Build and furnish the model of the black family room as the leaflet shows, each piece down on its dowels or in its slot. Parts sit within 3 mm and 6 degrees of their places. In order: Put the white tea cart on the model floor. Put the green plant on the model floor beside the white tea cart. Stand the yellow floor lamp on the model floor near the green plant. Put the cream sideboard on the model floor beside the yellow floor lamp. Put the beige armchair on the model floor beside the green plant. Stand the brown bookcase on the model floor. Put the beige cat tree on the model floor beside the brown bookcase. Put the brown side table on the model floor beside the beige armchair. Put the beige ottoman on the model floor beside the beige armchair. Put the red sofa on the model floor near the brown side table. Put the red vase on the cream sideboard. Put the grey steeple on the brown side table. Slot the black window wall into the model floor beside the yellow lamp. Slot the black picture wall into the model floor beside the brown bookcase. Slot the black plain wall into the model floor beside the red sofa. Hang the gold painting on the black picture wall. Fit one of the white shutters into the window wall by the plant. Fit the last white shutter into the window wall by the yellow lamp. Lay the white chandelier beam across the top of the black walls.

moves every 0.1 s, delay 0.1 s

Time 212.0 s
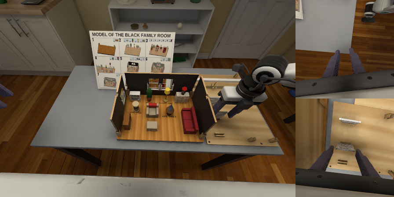C554 R581624316500600503600500497062e629532261 L400572298500600500521500402030e364531237 E502554

hold
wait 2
R501486500
R501472500
R500466500e502488495
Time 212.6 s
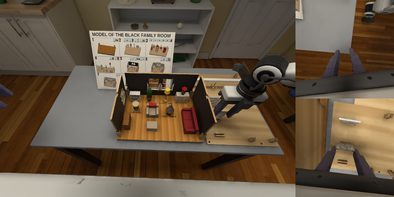C554 R582620316500600504600500497055e630531259 L400572298500600500521500402030e364531237 E502554

R499466500500500500500e501487496
R499466500
R500467499
R500466500
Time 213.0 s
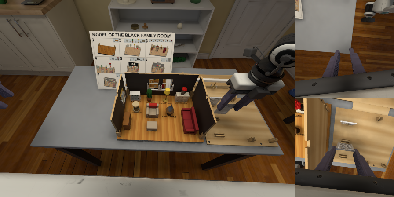C554 R581607316500600504600500497055e631527258 L400573298500600500521500402030e364531237 E502554

R500467500
R500467500
R500466500
R500466500
